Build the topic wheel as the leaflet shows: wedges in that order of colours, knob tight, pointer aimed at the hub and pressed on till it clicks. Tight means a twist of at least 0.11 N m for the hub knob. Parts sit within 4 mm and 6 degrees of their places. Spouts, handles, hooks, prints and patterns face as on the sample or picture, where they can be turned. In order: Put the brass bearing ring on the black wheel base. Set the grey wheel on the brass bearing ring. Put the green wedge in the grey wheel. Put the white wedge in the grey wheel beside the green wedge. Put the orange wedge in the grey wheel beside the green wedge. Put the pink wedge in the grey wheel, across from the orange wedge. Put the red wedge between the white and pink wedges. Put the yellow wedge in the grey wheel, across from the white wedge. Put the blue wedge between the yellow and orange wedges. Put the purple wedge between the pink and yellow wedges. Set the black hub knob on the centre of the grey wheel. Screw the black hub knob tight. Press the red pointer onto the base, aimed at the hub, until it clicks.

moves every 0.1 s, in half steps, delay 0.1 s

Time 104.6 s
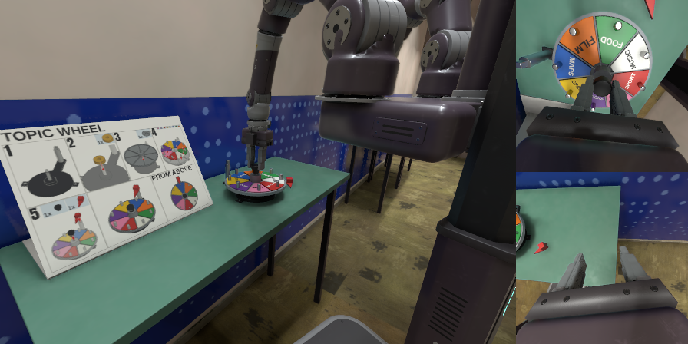C519 R586546525444578527543499590062e619440477 L501566452499600500577501436032e515447424

L500504497498610499500
L500504497497610498500
L500504497496608499500
L500504497496610499500
L500504497496610499500
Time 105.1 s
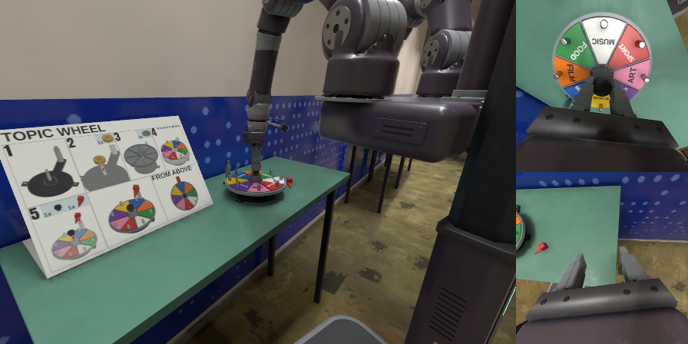C519 R586546525444578527543499590062e619440477 L501566452499600501476501403032e515447424

L500504497497608500500
L500504497496608502500
L498504499496608502500
L498504499496608502500
L498504499498610503500
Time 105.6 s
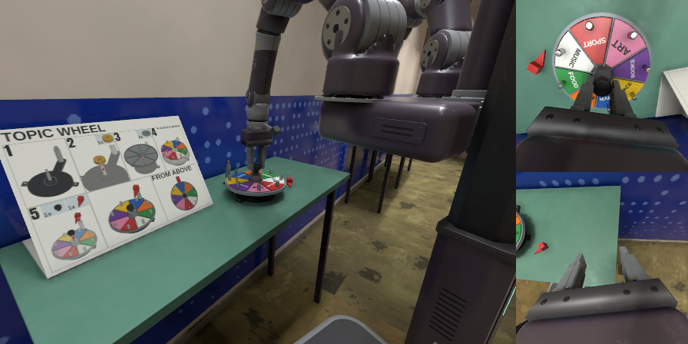C519 R586546525444578527543499590062e619440477 L501566452500600501405500470032e514447425

L498504499499608502500
L498504499499608502500
L498504499499610502500
L498504499499608502500
L498504499499608502500
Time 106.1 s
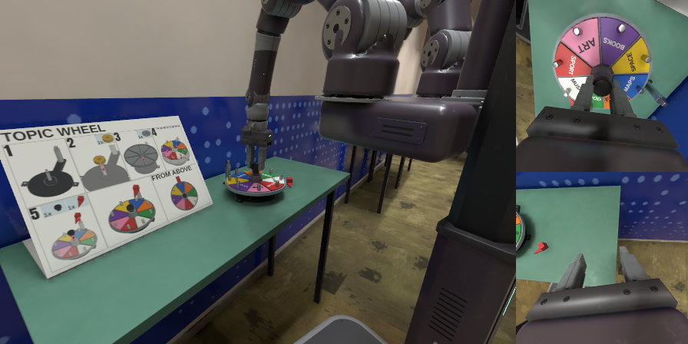C519 R586546525444578527543499590062e619440477 L501566452500600500418500557032e514447425

L498504499500608500500
L500504497500608500500
L500504497500608500500
L500504497500610500500
L500504497500608500500
